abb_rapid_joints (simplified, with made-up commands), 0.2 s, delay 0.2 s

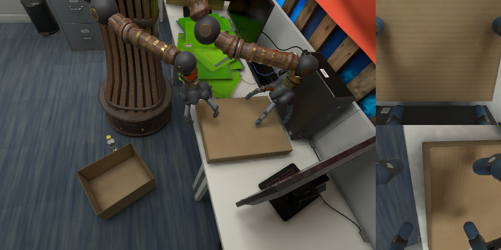R joints -52 41 -5 51 14 -75 -1, 521 457 785, 1 33 -94, 56 78 28, 140, tips 0 -80 179, 79 0 179, 0 79 179, -79 0 179. L joints 32 42 48 62 -26 -100 -18, 481 795 773, 2 -14 -99, -57 -82 10, 195, tips 0 110 179, 110 0 179, 0 -110 179, -110 0 179. Torso joints 411. Camera 1097 342 1541, -53 6 -84, -3 100 9
T_ROB_R: MoveAbsJ [-51.6,41.4,-5.4,50.8,14.3,-75.5,-1.4], v10, fine, tool0;
T_ROB_R: g_MoveTo 139.6;
T_ROB_R: Set_thumb [0.0,-79.8,178.6];
T_ROB_R: Set_index [79.4,0.0,178.7];
T_ROB_R: Set_middle [0.0,79.4,178.7];
T_ROB_R: Set_ring [-79.4,0.0,178.7];
T_ROB_L: MoveAbsJ [32.5,42.1,48.2,61.8,-26.2,-99.5,-17.7], v10, fine, tool0;
T_ROB_L: g_MoveTo 195.4;
T_ROB_L: Set_thumb [0.0,109.8,178.8];
T_ROB_L: Set_index [109.9,0.0,178.8];
T_ROB_L: Set_middle [0.0,-109.9,178.8];
T_ROB_L: Set_ring [-109.8,0.0,178.8];
Set_torso [411.4];

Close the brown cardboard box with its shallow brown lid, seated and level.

T_ROB_R: MoveAbsJ [-51.8,41.8,-5.4,47.5,14.5,-72.6,-2.1], v80, fine, tool0;
T_ROB_R: g_MoveTo 139.7;
T_ROB_R: Set_thumb [0.0,-79.6,178.3];
T_ROB_R: Set_index [80.3,0.0,178.7];
T_ROB_R: Set_middle [0.0,80.2,178.7];
T_ROB_R: Set_ring [-80.3,0.0,178.7];
T_ROB_L: MoveAbsJ [31.4,40.9,48.9,62.3,-25.0,-99.3,-17.3], v60, fine, tool0;
